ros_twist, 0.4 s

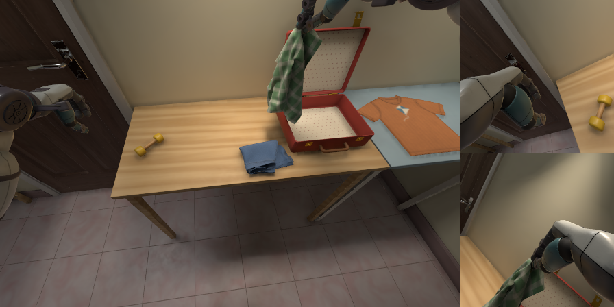R 729 -250 410, 45 22 -86, 78 37 50, 0, tips 18 49 154, 29 60 154, 3 60 154. L 686 404 185, 20 4 -98, -96 -18 -21, 41, tips 22 -27 153, 29 -88 155, 6 -88 155. Base. Head -6 54. Camera 209 -8 600, 59 -6 -81, -10 -99 0

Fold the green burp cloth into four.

right_twist: {linear: {x: -0.034, y: 0.158, z: -0.002}, angular: {x: 0.01, y: -0.03, z: 0.16}}
right_gripper: {position: 0.000}
right_thumb: {thumb_x: 0.000, thumb_y: 0.000, thumb_z: 0.000}
right_index: {index_x: 0.000, index_y: 0.000, index_z: 0.000}
right_middle: {middle_x: 0.000, middle_y: 0.000, middle_z: 0.000}
left_twist: {linear: {x: 0.000, y: 0.000, z: 0.000}, angular: {x: 0.00, y: 0.00, z: 0.00}}
left_gripper: {position: 0.041}
left_thumb: {thumb_x: 0.000, thumb_y: 0.000, thumb_z: 0.000}
left_index: {index_x: 0.000, index_y: 0.000, index_z: 0.000}
left_middle: {middle_x: 0.000, middle_y: 0.000, middle_z: 0.000}
cmd_vel: {linear: {x: 0.000, y: 0.000}, angular: {z: 0.000}}
head: {pan: 0.00, tilt: 0.00}
